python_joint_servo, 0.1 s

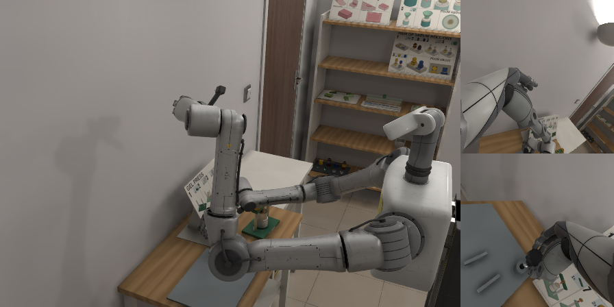R joints 41 32 -43 83 39 -58 21, 748 -175 118, -1 1 -100, 91 42 0, 39, tips 14 23 134, 26 77 135, 7 78 135, -11 47 61. L joints 71 35 3 105 74 -87 73, 652 110 767, -4 -89 -45, -98 13 -16, 104, tips 9 10 133, 25 -112 135, 7 -113 135, -11 -113 131. Torso joints 856. Base. Camera 101 1242 1252, 34 -83 -44, -92 -39 3
right.servo_j([0.712, 0.560, -0.754, 1.440, 0.672, -1.004, 0.362])
right.gripper.move(0.039)
right.move_thumb(0.014, 0.023, 0.134)
right.move_index(0.026, 0.077, 0.135)
right.move_middle(0.007, 0.078, 0.135)
right.move_ring(-0.011, 0.047, 0.061)
left.servo_j([1.239, 0.616, 0.050, 1.836, 1.298, -1.524, 1.282])
left.gripper.move(0.104)
left.move_thumb(0.009, 0.010, 0.133)
left.move_index(0.025, -0.112, 0.135)
left.move_middle(0.007, -0.113, 0.135)
left.move_ring(-0.011, -0.113, 0.131)
torso.move(0.856)
base.move(0.000, 0.000, 0.000)

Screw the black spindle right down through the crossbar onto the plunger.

right.servo_j([0.713, 0.563, -0.754, 1.443, 0.678, -1.004, 0.357])
right.gripper.move(0.024)
right.move_thumb(0.014, 0.034, 0.132)
right.move_index(0.026, 0.072, 0.135)
right.move_middle(0.007, 0.071, 0.133)
